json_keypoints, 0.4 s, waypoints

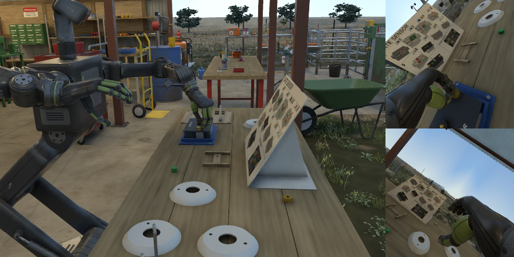R 331 -400 245, 67 19 -72, 69 18 70, 70, tips 15 5 125, 21 89 126, 4 89 125, -12 90 122, -27 91 108. L 502 81 66, 4 -4 -100, -78 62 -6, 0, tips 8 -44 120, 24 -61 125, 6 -57 123, -10 -43 56, -22 -42 51. Base. Camera 635 -1264 460, -12 95 -29, 99 12 -3
{"right": {"points": [250.0, -422.9, 330.5, 299.7, -408.5, 213.4, 361.6, -392.0, 275.9], "thumb": [15.1, 4.6, 124.6], "index": [21.0, 89.1, 125.7], "middle": [4.0, 89.1, 125.4], "ring": [-12.4, 90.1, 121.7], "little": [-27.4, 91.3, 108.1]}, "left": {"points": [497.4, 85.9, 185.9, 494.7, 87.1, 65.5, 510.2, 74.6, 66.7], "thumb": [7.6, -44.4, 120.2], "index": [23.6, -60.7, 125.0], "middle": [5.7, -56.5, 123.2], "ring": [-10.2, -43.1, 55.7], "little": [-21.9, -41.7, 50.8]}, "base": [0.0, 0.0, 0.000]}

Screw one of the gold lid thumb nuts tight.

{"right": {"points": [249.8, -422.8, 330.5, 299.8, -408.4, 213.6, 361.4, -391.9, 275.9], "thumb": [15.2, 4.8, 124.1], "index": [21.0, 89.4, 125.6], "middle": [4.0, 88.9, 125.4], "ring": [-12.5, 89.9, 121.7], "little": [-27.5, 91.8, 108.2]}, "left": {"points": [497.6, 85.8, 186.5, 495.1, 87.0, 66.1, 510.7, 74.6, 67.3], "thumb": [15.3, -41.3, 122.4], "index": [23.2, -55.2, 124.3], "middle": [6.0, -56.4, 124.2], "ring": [-10.1, -42.1, 58.2], "little": [-21.4, -41.2, 52.3]}, "base": [-0.3, 0.1, 0.001]}
